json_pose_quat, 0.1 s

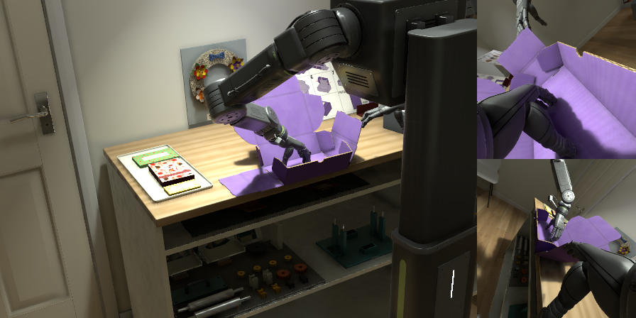R 299 -240 944, 9 12 -99, 63 76 15, 81, tips 12 -31 89, 18 111 89, 3 110 91, -11 111 88, -26 105 70. L 426 12 854, 0 -2 -100, 9 100 -2, 76, tips 11 5 104, 17 -83 105, 5 -83 105, -10 -84 102, -24 -83 88. Base. Camera -880 991 1597, 79 -47 -40, -53 -84 -7
{"right": {"position": [0.299, -0.240, 0.944], "rotation": [0.022, 0.336, 0.939, 0.073], "gripper": 0.081, "thumb": [0.012, -0.031, 0.089], "index": [0.018, 0.111, 0.089], "middle": [0.003, 0.110, 0.091], "ring": [-0.011, 0.111, 0.088], "little": [-0.026, 0.105, 0.070]}, "left": {"position": [0.426, 0.012, 0.854], "rotation": [0.002, 0.043, 0.999, -0.009], "gripper": 0.076, "thumb": [0.011, 0.005, 0.104], "index": [0.017, -0.083, 0.105], "middle": [0.005, -0.083, 0.105], "ring": [-0.010, -0.084, 0.102], "little": [-0.024, -0.083, 0.088]}, "base": [0.000, 0.000, 0.000]}

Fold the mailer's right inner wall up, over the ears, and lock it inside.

{"right": {"position": [0.284, -0.258, 0.929], "rotation": [0.033, 0.436, 0.897, 0.066], "thumb": [0.012, -0.031, 0.090], "middle": [0.003, 0.111, 0.090], "ring": [-0.011, 0.111, 0.087], "little": [-0.026, 0.106, 0.069]}, "left": {"position": [0.426, 0.014, 0.848], "rotation": [-0.001, 0.043, 0.999, 0.000], "gripper": 0.074, "thumb": [0.013, 0.005, 0.104], "middle": [0.004, -0.080, 0.106]}}
